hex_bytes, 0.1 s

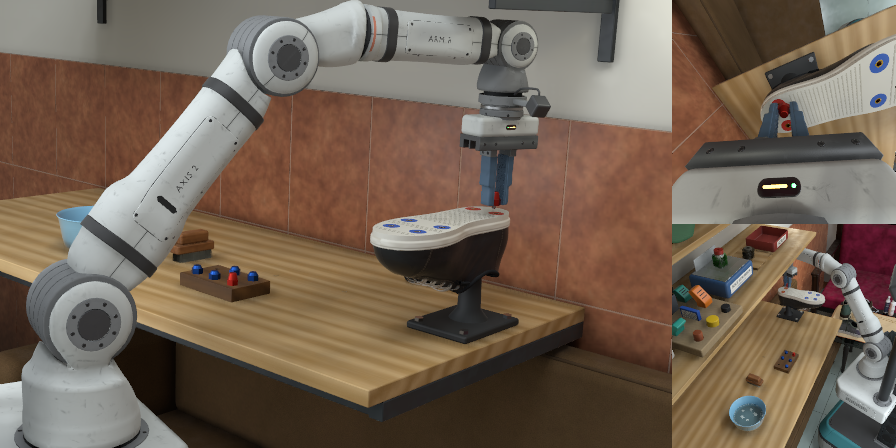R 248 276 1524, -1 100 0, -85 -1 -52, 16. Base. Camera 478, 1 21 98, 100 -4 0

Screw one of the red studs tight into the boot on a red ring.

8087FD808800800800FEE800800800
